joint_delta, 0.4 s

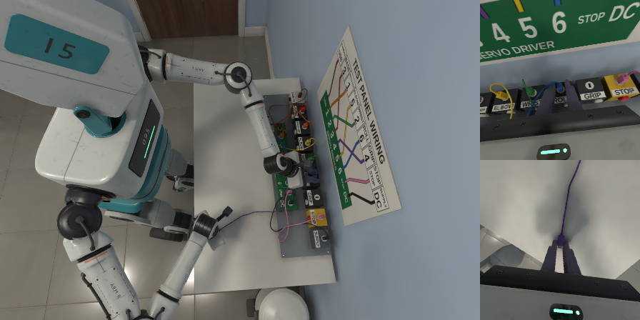R joints 62 51 -89 124 -116 83 32, 334 -191 16, 0 0 -100, 66 -75 0, 15. L joints 85 8 -113 67 -135 61 95, 697 82 87, 69 16 -70, 22 -97 0, 24. Torso joints 335. Base. Camera 446 -267 1069, -5 35 -93, 99 16 1

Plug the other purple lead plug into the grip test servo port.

R524556558495629439331485 L550527504613514564537500 T503 B500500500
